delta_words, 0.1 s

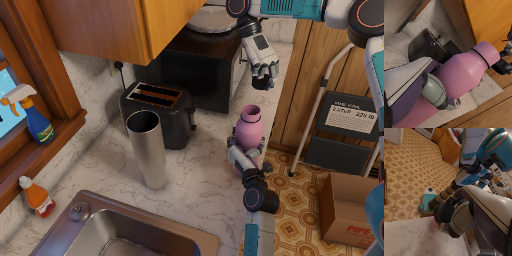R 190 489 697, 0 100 0, 51 0 -86, 49, tips 14 15 122, 24 79 123, 6 80 124, -8 28 64, -17 31 57. L 152 638 608, 47 -1 88, 88 1 -47, 68, tips 15 -7 123, 21 -97 121, 3 -83 123, -13 -86 119, -28 -95 102. Camera 809, -3 70 71, 100 4 0

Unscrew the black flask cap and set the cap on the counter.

R right 9 down 48 away 18 cw 6 tipright 1 close 15t505548477i497470493m499471490r500500499l501500501 L right 1 down 13 near 1 tipaway 1 close 15t504448481i500525502m501521495r501505500l500501500
